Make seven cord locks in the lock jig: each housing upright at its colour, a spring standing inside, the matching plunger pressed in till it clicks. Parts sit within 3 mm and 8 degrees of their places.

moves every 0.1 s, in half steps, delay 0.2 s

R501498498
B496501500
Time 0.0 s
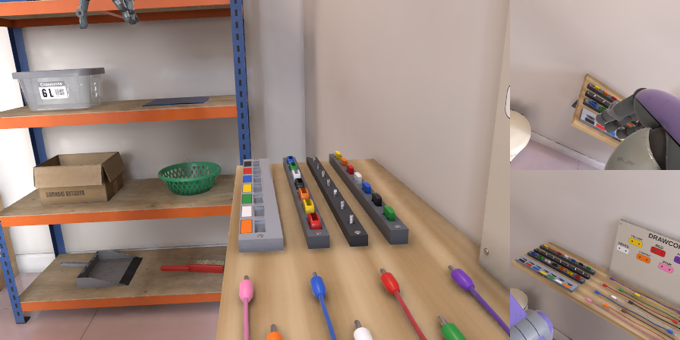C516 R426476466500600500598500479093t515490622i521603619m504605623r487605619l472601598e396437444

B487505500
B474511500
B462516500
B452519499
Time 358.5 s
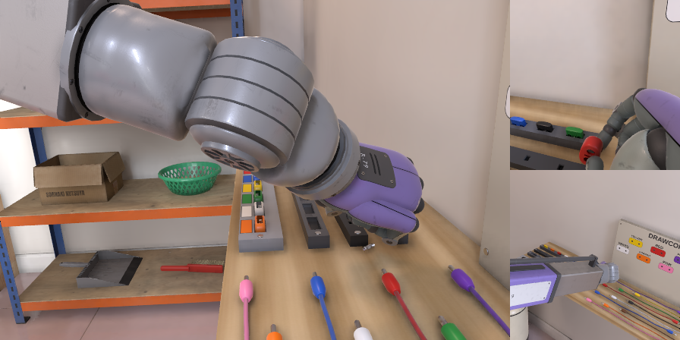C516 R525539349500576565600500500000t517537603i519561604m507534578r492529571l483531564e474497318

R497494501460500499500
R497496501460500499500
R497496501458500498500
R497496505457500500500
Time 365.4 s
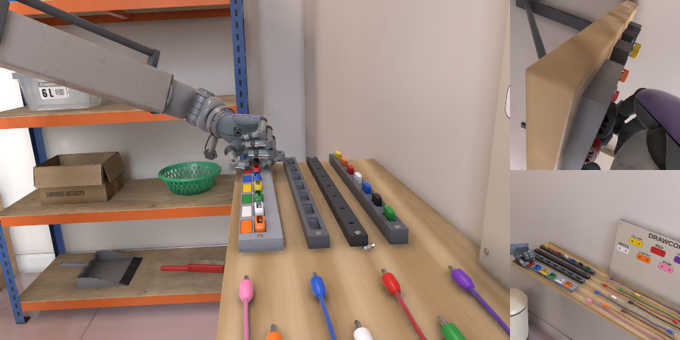C516 R497545417500538407600500501004t518531604i518565605m506536584r492531577l483531567e451513446

R500490500m500500502l500501502
R498482499l500501502
R499478497m500500501
R499478497
R499478497
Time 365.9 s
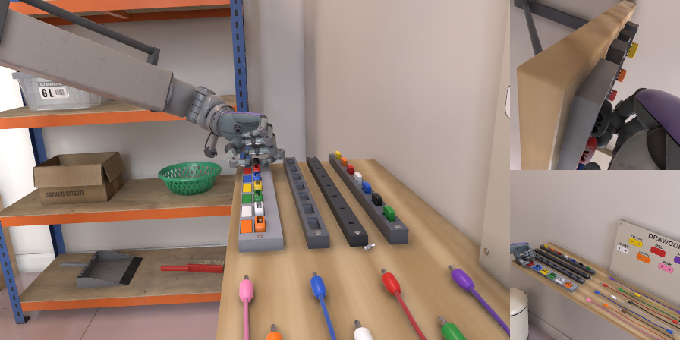C516 R497543418500538407600500501004t518531604i518565605m506536586r491531578l482532569e451511446

R501478494503500499500
R511482465514500498500
R524488432528500499500
R533492411537500499500
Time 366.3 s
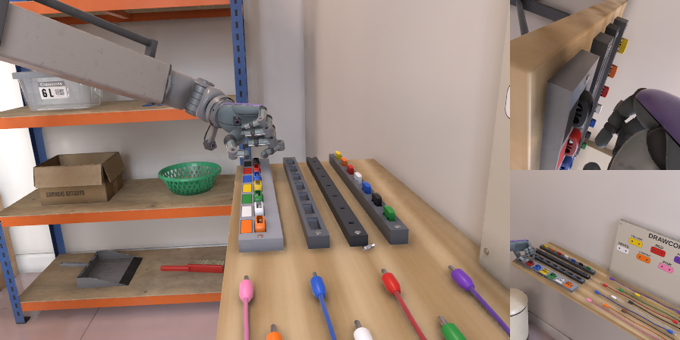C516 R497539417501538408600500501004t518531604i518565605m506536587r491531578l482532570e451508446

R535492408540500501500
R535492410538500500500
R535492410538500500500
R535494410538500500500
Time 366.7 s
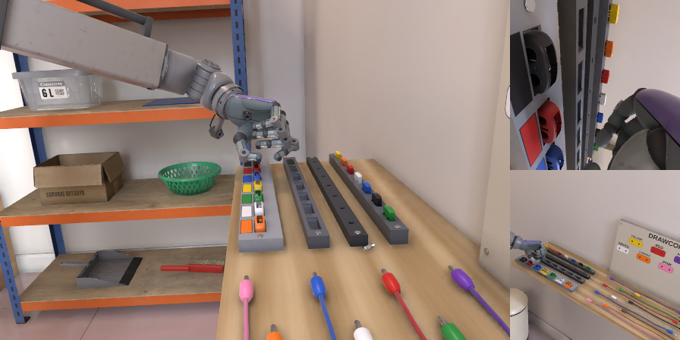C516 R503539403500557418600500500004t518531604i518565605m506536587r491531578l482532570e455498428

R534492409539500498500
R534490409539500498500
R534492409539500498500
R535492410538500500500
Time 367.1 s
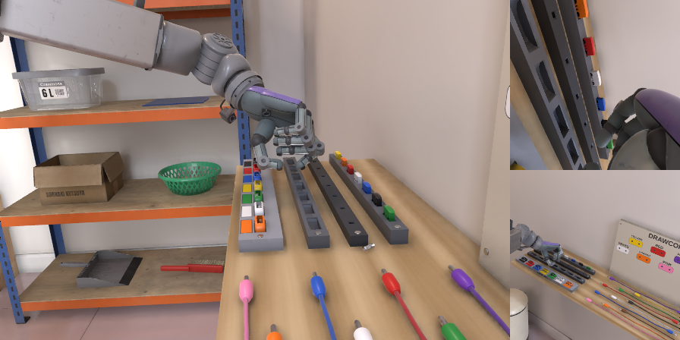C516 R510538386500577436600501500004t518531604i518565605m506536587r491531578l482532570e461490404

R535494412537500499500
R533494411537500499500
R534494409538500500500
R535492408539500498500
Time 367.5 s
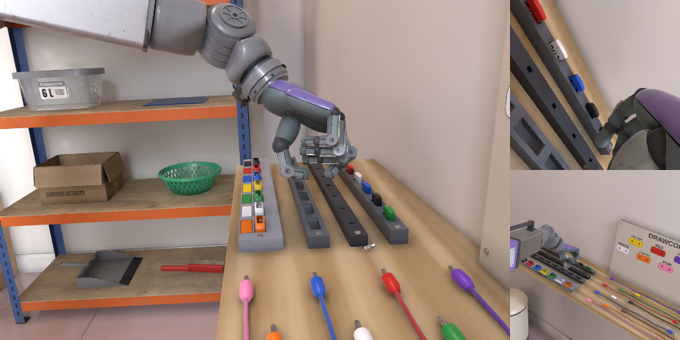C516 R518538370499591458600501500004t518531604i518565605m506536587r491531578l482532570e466484381

R534492409539500498500
R534492409539500498500
R530494416537500499500
R520504445523500499500
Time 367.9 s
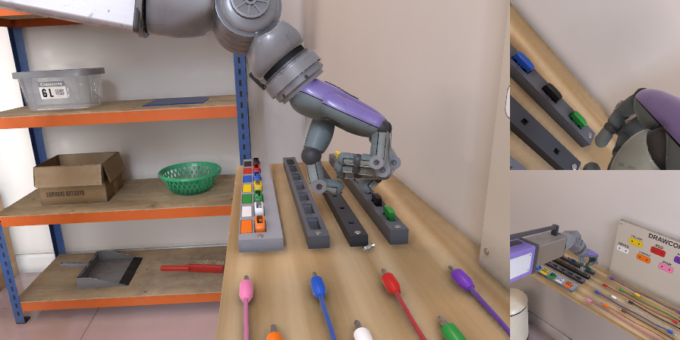C516 R525537353499599483600501500004t518531604i518565605m506536587r491531578l482532570e473481356

R508512477
R499510497
hold
hold
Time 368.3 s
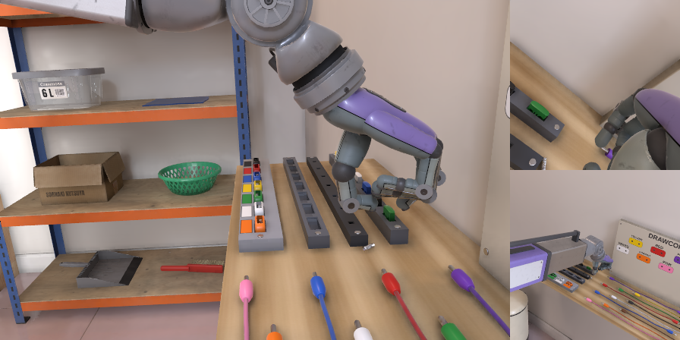C516 R530538342500600500600500501004t518531604i518565605m506536587r491531578l482532570e477482339

hold
R492518520500496500500
R484536539501494498500
R485540537501494498500
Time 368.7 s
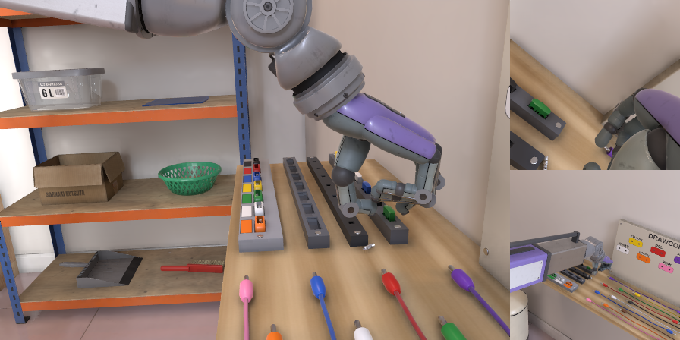C516 R529539342500600500600500501004t518531604i518565605m506536587r491531578l482532570e477483339

R493530519
R498516504
hold
hold
